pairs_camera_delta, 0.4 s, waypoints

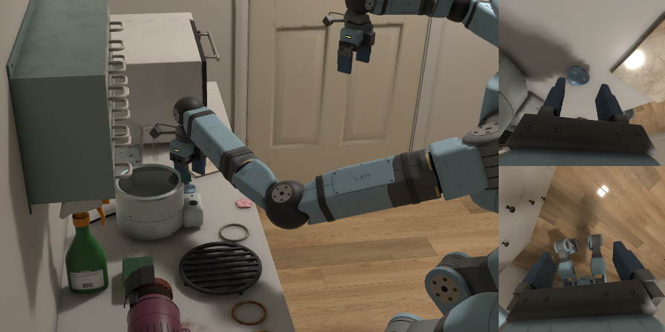R 285 -282 1918, -2 87 49, 58 -39 71, 94. L -151 19 1802, -2 87 49, 60 -38 70, 52. Camera 954, 2 -87 -49

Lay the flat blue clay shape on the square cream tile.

R: position x=+0 y=+0 z=+0 | L: position x=-5 y=+20 z=+7 rotation rx=+0.4 ry=-0.2 rz=+0.1
